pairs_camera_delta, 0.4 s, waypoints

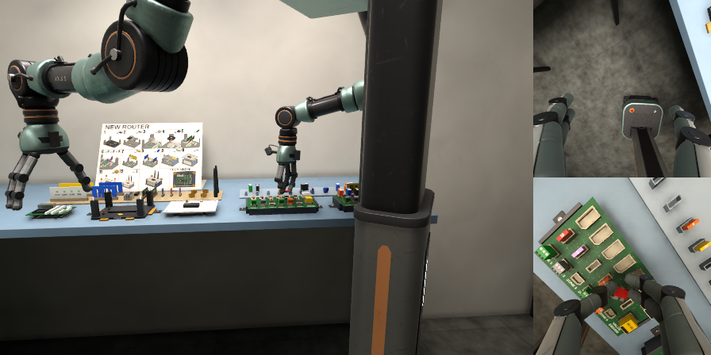R 61 36 1092, -4 97 25, 52 -20 83, 12, tips 0 -16 145, 12 12 146, -12 15 147. L -456 34 701, 1 98 21, 49 -19 85, 126, tips 0 75 145, 12 -74 147, -12 -74 147. Base. Camera 334, -1 -98 -21

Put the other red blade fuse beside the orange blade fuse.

R: position x=-39 y=-20 z=+92 rotation rx=+0.5 ry=+21.7 rz=+2.4 grip=-12 thumb thumb_x=+0 thumb_y=+3 thumb_z=-1 index index_x=+0 index_y=+0 index_z=+0 middle middle_x=+0 middle_y=-4 middle_z=-1 | L: position x=-1 y=+1 z=+0 | base forward=+0 left=+0 turn_left=+0.0
